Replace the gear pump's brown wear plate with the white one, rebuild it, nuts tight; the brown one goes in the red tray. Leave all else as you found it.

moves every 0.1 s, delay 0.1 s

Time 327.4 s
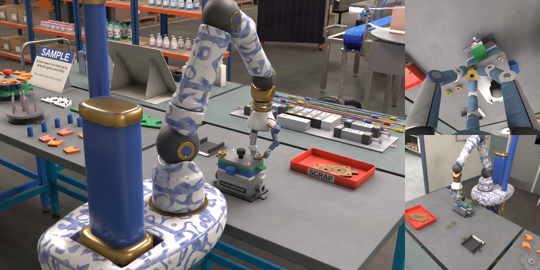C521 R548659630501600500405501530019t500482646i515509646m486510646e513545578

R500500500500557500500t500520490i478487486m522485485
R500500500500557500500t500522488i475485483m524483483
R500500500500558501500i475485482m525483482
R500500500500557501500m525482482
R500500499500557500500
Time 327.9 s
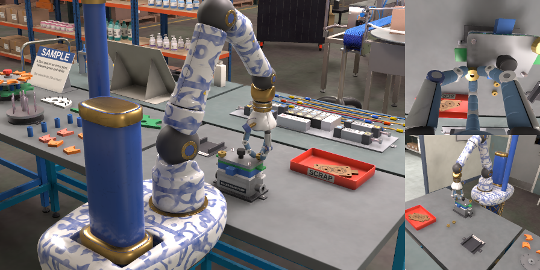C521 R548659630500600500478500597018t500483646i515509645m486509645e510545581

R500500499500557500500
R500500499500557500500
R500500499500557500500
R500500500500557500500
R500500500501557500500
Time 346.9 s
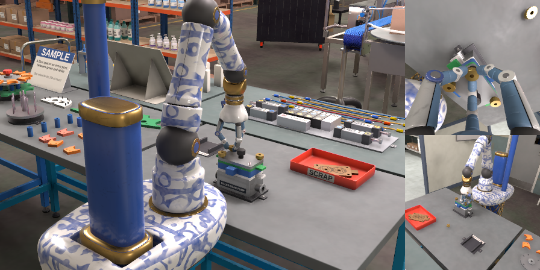C521 R528659646500600500592500460019t500482646i515508646m484508646e500545589

R501500498500559500500
R500500498500556500500t500509496i487496494m511494495
R500500498500542500500t500503499i496499499m504498499
R500500499500523500500t500499500i501500500m500501500
R500499499499495500500t500499500i502501500m499501500
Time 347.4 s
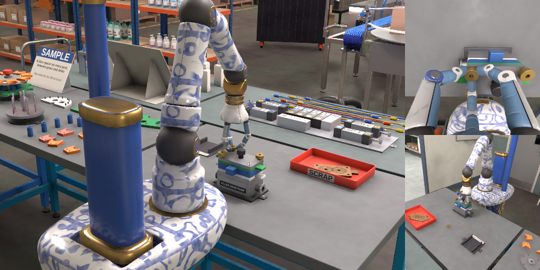C521 R528659646500600500533500406021t500480646i516507647m483508646e498545590

R500498499499470500500t500499500
R500498499500453500500t500499499i501502499m499501499
R500498499500444500500i501501500
R500498500500441500500
R500498501500440500500
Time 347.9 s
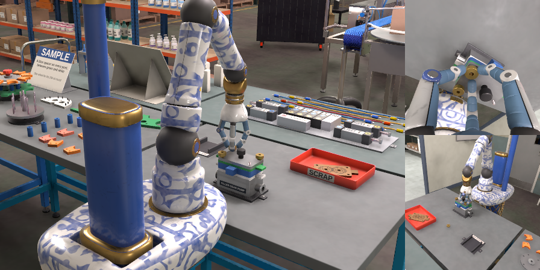C521 R528658646501600500591499459026t500478646i518509646m482509645e500545589

R500497500500440500500
R500497499500440500500i501501500
R500498500500440500500t500501501i502501500m499501501
R500498500500440500500i502501500
R500499500500440500500t500500501
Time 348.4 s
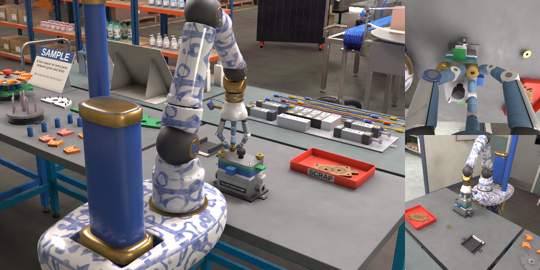C521 R528657646501600500579499562027t500479646i519510646m481510646e503545587

R500499500499440500500t500499500i501501500
R500500500499440500500m499501500
R500500500500441500500t500499500
R500501500500440500500i500501500
R500501500500440500500
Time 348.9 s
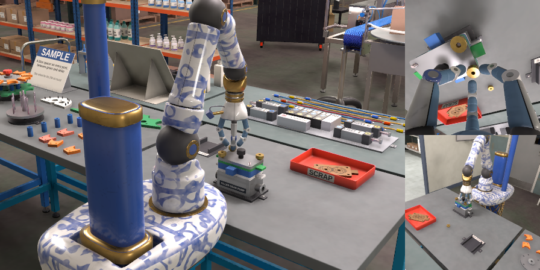C521 R528657645501600500482500598029t500478646i520511646m480511646e506545585

R500502500500440500500
R500502500500441500500
R500502500500440500500
R500502500500440500500
R500502500500440500500
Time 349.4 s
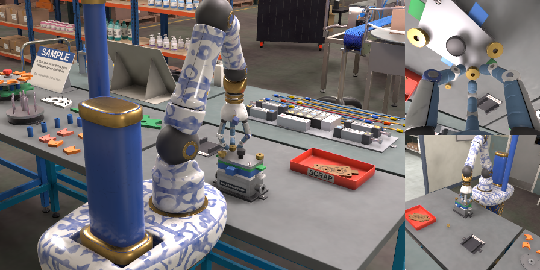C521 R528658646501600500405501530030t500478646i520512646m480511646e510546584

R500501500500443500500t500502500i498499500m502499500
R500501500501457500500t500504500i496498500m504498500
R500502500501474500500t500504500
R500501500500488500500t500504500i496498500m504498500
Rt500504500i496497500m500501500
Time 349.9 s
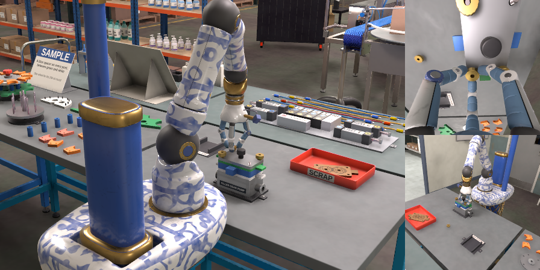C521 R528659646500600500406500465023t500481647i517510647m483510647e514547583

R500500500t500504498i495497497m505497497
Rt500508496i489493494m512493494
R499500500500504500500
R499500500500524500500i490494495
R500500500500545500500i490495495
R500500500500556500500t500508496i488496494
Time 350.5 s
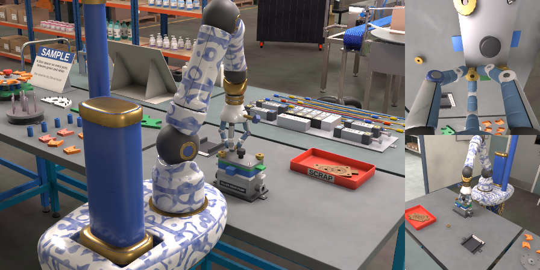C521 R528659646500600500401500486020t500482646i516508646m484509646e512546584

R500500500500558500500t500510495i487495493m512492493
R500500500500558500500t500511495i485494492m514491492
R500500500500558500500i484493492m514490492
R500500500500558500500
R501500500500559501500
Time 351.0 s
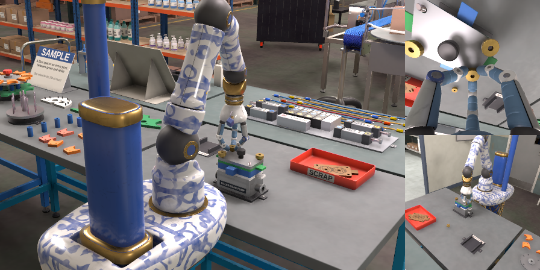C521 R528659646501600500439500579019t500483646i515508646m484509646e507545586

R501500500500559501500
R501500499500558500500
R501500499500558500500
R501500499500558500500
R502500499500559500500e498500502
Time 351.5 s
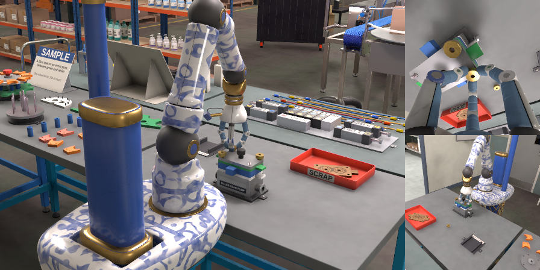C521 R527659646500600500539499592019t500483646i516508646m484510646e503545588

R502500499500559500500
R502500499500558500500i483494491
R501500499500558500500
R501500498500558500500
R501500498500558500500
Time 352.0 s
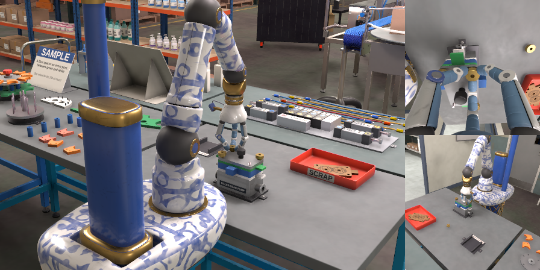C521 R528659646501600500599499511019t500482646i516508646m485509646e501545589

R501500498500558500500
R501500498500559500500i483496492m513490493
R501500498500559500500
R501500498500556500500t500509496i487496494m510493495
R501500498500542500500t500503498i496499498m504498498
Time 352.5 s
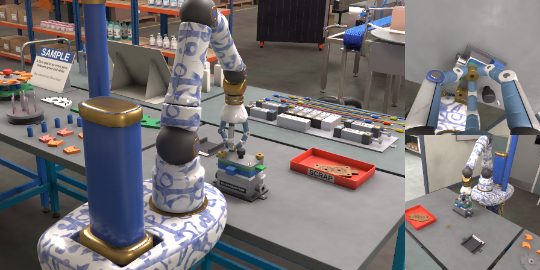C521 R528659646500600500559500419019t500482646i515508646m484508646e498545591

R500500498500523500500t500499500i501500500m501501500
R500499498499495500500t500499500i502501500m500501500
R500498499499470499500t500499500i502501500m499502500
R500498500500453500500t500499500i502501500m498502500
R500498499500444500500t500500499i502501500
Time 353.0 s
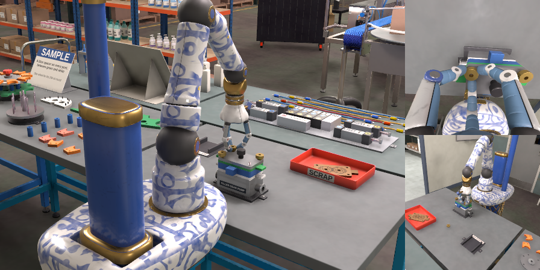C521 R528659646501600500558499418025t500478647i517509646m482510646e498545590

R500498499500440500500
R500498500500440500500
R500497500500440500500
R500497500500440500500m500501500
R500498500499440500500i500501500
